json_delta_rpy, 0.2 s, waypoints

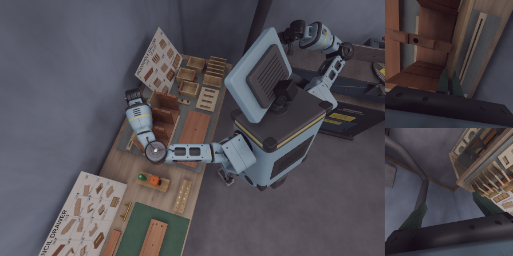R 427 -345 314, 42 1 -91, -1 100 1, 110. L 505 502 205, -1 2 -100, 75 66 1, 6. Base. Camera -71 498 1182, 34 -18 -92, -53 -85 -3

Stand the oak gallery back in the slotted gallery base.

{"right": {"position": {"x": -0.3, "y": -0.3, "z": 0.0}}, "left": {"position": {"x": -3.0, "y": -2.8, "z": -7.0}, "grip": 0.00}, "base": {"forward": 0.1, "left": -0.2, "turn_left": 0.0}}
